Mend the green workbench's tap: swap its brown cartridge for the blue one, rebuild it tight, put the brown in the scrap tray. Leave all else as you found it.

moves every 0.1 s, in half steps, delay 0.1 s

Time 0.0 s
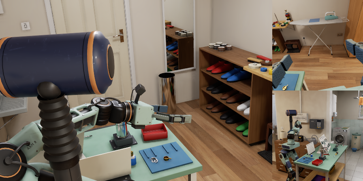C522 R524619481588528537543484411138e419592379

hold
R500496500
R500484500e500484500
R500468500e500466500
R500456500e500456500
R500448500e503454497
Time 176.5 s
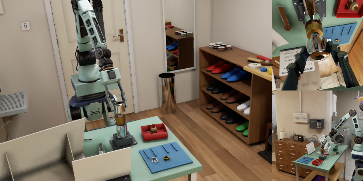C522 R465657591524581447591500542057e421536682

R498516499
hold
hold
hold
R502510501498500499500
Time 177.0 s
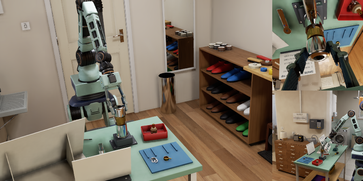C522 R465662591524581447591501542057e427537680

R500516500496500498500
R498514499496500498500
R498510499
R498506499
hold
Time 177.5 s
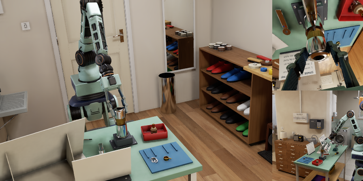C522 R465665591525580445591500542057e433539680

hold
hold
R500518500
R500534500
R501542498
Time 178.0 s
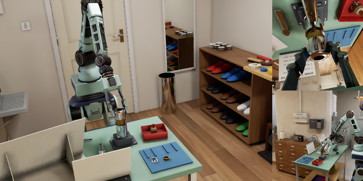C522 R465667591525580445591500542057e434539680

R501534498
R500522500
R501518498
R499516497
R499522497
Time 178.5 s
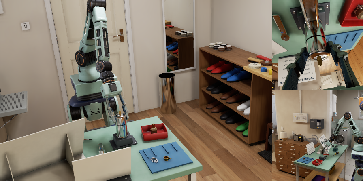C522 R465674591525580445591500542057e442543675

R499524497
hold
hold
R499514497
R499508497
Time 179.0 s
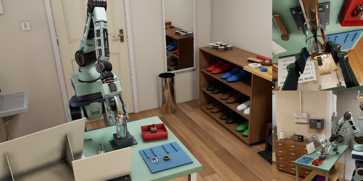C522 R465674591525579445591500542057e443544675

R499502497
R499496497
R499494497
hold
hold
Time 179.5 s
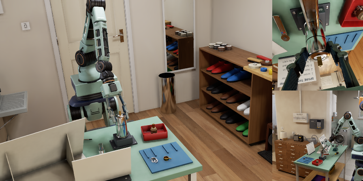C522 R465674591525580446591500542057e441543675

R499494497498502499528
hold
hold
hold
hold
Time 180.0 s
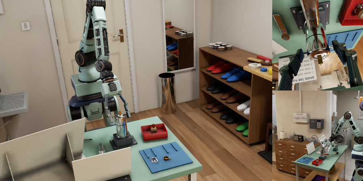C522 R465673591525580445591500541085e441543676

hold
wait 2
R502476501
R502452501
R499438497
R497442492502500501497
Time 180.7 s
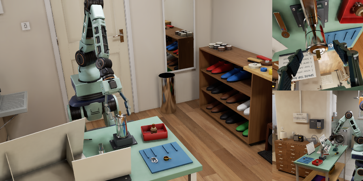C522 R465668591525580445591500541085e436540679

R495460476502502501500
R492480459502504501496
R489506441503506499500
R482518422503508499496
R476526417503510499500e483532425
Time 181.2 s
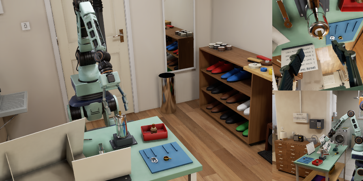C522 R463659582522581445592500538078e423539675

R471526422502512501496e484532432
R463526444502512501500e492524453
R454526471500512500494e502514477
R438528501500512500500e516502498
R431534522502512501496
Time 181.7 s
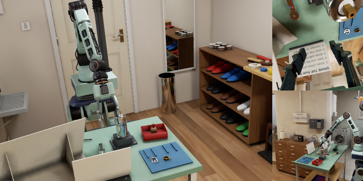C522 R454666565516582445596500528064e419546660

R438548525502512501500
R453562521502510501500e574522487
R471574511500506500500
R482580505
R493572501499502502500
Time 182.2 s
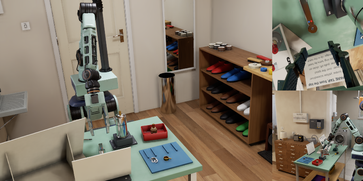C522 R440681570512583445598499520060e434550657

R498552499
R500526500
R499510502
hold
hold
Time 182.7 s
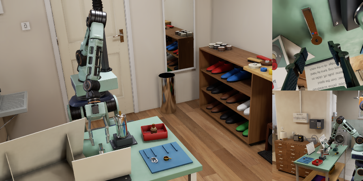C522 R439693570511583445598499519060e444559651

R502514496
R503528493500498500500
R504536491
R502536490
R502534490
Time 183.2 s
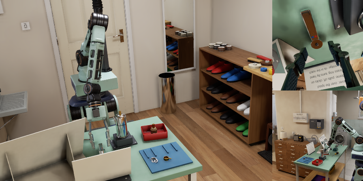C522 R440699569512583445598499520060e446563647

R501528494
R502516496
hold
R500500500
R500500500500500500460
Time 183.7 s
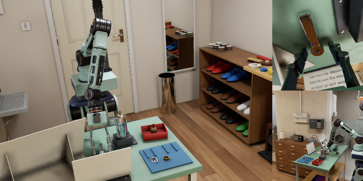C522 R440705568512583445598499520060e448569644

hold
R500500500
hold
hold
hold
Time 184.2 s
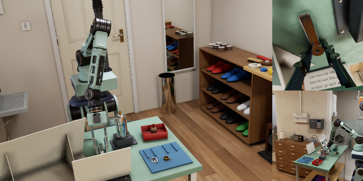C522 R440705568512583445598499520033e448569644

hold
hold
R499474502
R497446503500502500500
R484434512503506503500
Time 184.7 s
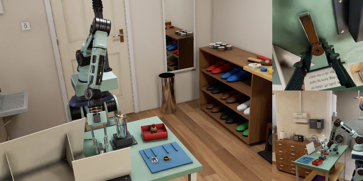C522 R440703568512583445598499520033e448567645

R471432522506510507500
R465426535509514509500
R469416545512516508500
R487412549514512508500
R510412546515506506500
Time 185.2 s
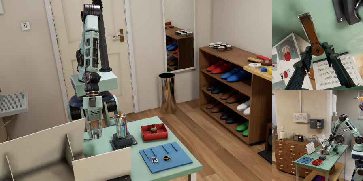C522 R433683575502586449599504510033e434549659

R537414540515498505500
R561418536517490501500
R580426531516484498500
R589434526515482496500
R591444521513482495500
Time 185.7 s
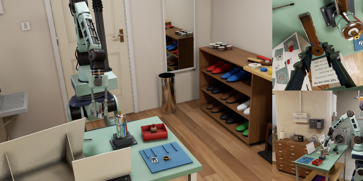C522 R444659586500592461599506514033e418538675

R589454517513480495500
R571476512511484496500
R549498509506490496500
R529524504502494496500
R513536501502496496500
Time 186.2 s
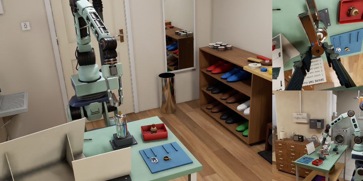C522 R464650590507595471596501528033e419538675

R504528502
R500510500
hold
hold
R498510499498502499500
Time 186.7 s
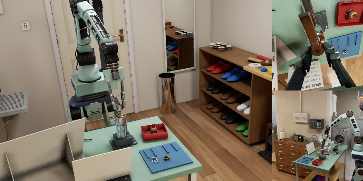C522 R466656591509595472595500530033e420540671

R496518500495502498500
R497518501
R499512502
hold
R499504502
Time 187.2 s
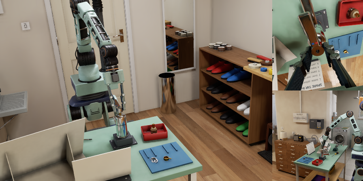C522 R465659590510595469596499529033e420540671

hold
hold
R499506502
R499514502
R499518502
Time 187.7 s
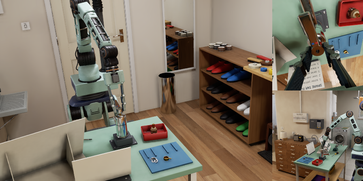C522 R465660590510595469596499529033e421540670

R499516502
hold
R499504502
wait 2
R499502502502500501527
hold
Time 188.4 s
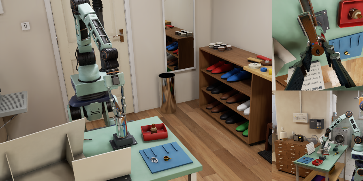C522 R465663590510595469596499529033e421541669

R499500502
hold
hold
hold
hold
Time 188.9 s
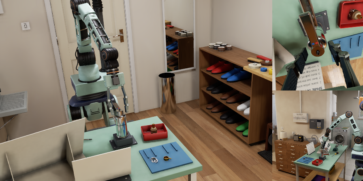C522 R465663590510595470596499529060e421541669

hold
R500474500
R498448499
R494428499501498498500
R486428502501494498500
R473446501501488498500
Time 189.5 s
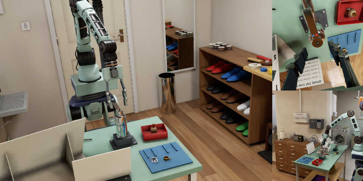C522 R464651590511595470595499530060e419539674

R459476504503480497500
R441508504504472495500
R427530507505466494500
R417544509503462493500
R411552509501460492500
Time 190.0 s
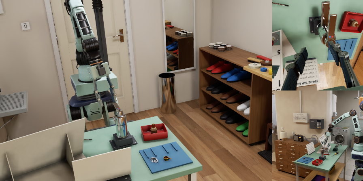C522 R449650592521595476585494552060e411537679

R410554510500458491500
R410554510498458490500
R410554510498458490500
R411554509496460489500
R411554509495460487500
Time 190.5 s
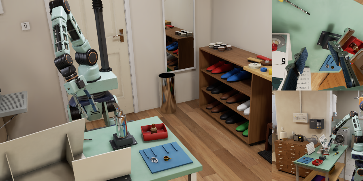C522 R424665594537592486558489580060e393542671

R410552510495460487500e395558475
R410552510492462488500
R411554509490462487500
R411554509489462484500
R411554509489462484500
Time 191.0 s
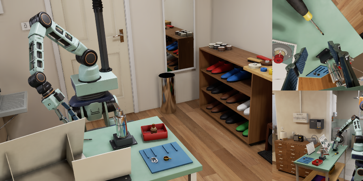C522 R399680597552586496524490597060e365558664

R415552510489464484500
R420550508489468486500
R434540506490476489500
R455528504491484491500
R477514503495490496500
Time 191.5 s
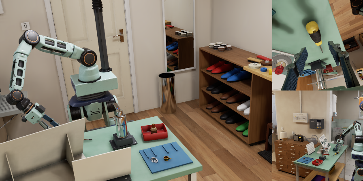C522 R377692599563578504494499600060e345581663

hold
hold
hold
R503516499500502500500
R504532500
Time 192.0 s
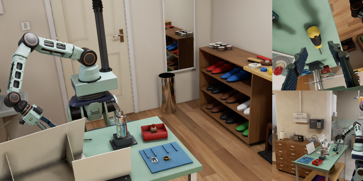C522 R376693599563577505492500600060e343584662

R506538501500502500500
R506538501499504502500
R508536501
R506530501500502500500
R504518502
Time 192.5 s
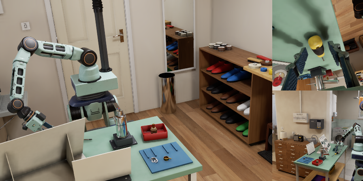C522 R377703599563577504494500600060e342590661

hold
R500500500
R500500500500500500460
R500500500500500500460
R500500500500500500460
R500500500500500500466
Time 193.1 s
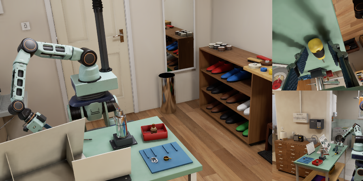C522 R378705599564577503494500600052e341591660

hold
hold
hold
hold
hold
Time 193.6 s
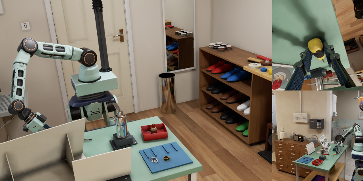C522 R378705599564577503494500600032e341591660

hold
R496476500499500513500
R490448498499500528500
R488420497497500542500
R488406497498500549500
R493406497498498554500
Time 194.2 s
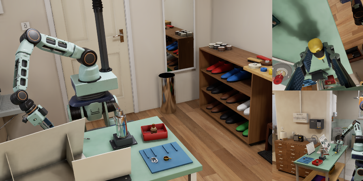C522 R376695599548588502495501600032e350575662

R499418497499498556500
R503430497498500558500
R512438499498500558500
R519446497499500556500
R523454497498500558500
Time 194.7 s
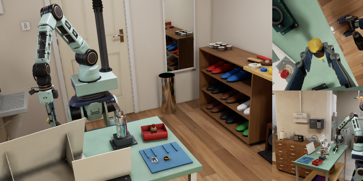C522 R377674598496600499494500600032e385547665

R529466500496500557500
R533474499496498557500
R536484498498498558500
R537494497498500558500
R534500498498500554500
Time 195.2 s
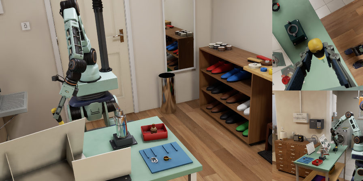C522 R386665598446584496494500600032e410544662

R532504497497500547500
R524510500496500533500
R515516500497500521500
R506518501500500511500e512526473
R502522501
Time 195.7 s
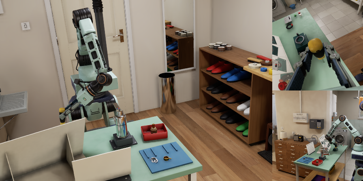C522 R393667598419558495494501600032e426556648

R499516502
hold
hold
hold
R498506499502500496508
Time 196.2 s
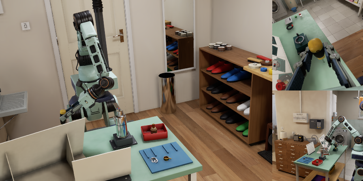C522 R393669598417556495494501600032e426558645

hold
R500506500501500492500
R499506502501500483500
R497508503501500472500
R497510503503500464500
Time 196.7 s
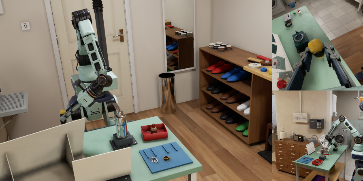C522 R393669598422562495494501600033e424556647

R497510503505502459500
R495512502506502457500
R495512502504502456500
R496514500503500453500
R495514502504500456500
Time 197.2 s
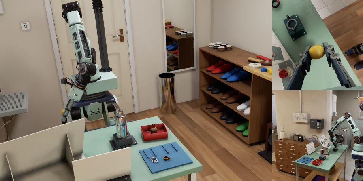C522 R393669598450586496494501600033e411547658

R493512501504500456500
R494512499503502460500
R495510498501502468500
R496510498501500478490
hold
